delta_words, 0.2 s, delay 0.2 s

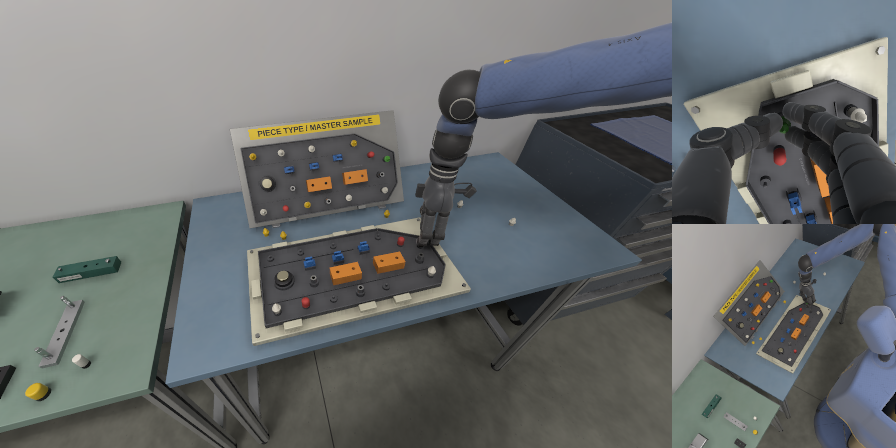R 236 551 539, -2 100 -9, -10 -9 -99, 1, tips 0 -13 176, 15 8 177, -15 12 178. Head -2 43. Camera 595, 0 68 73, 100 0 0

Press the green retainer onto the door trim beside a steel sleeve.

R down 8 close 1t500503499i500501499m500495498
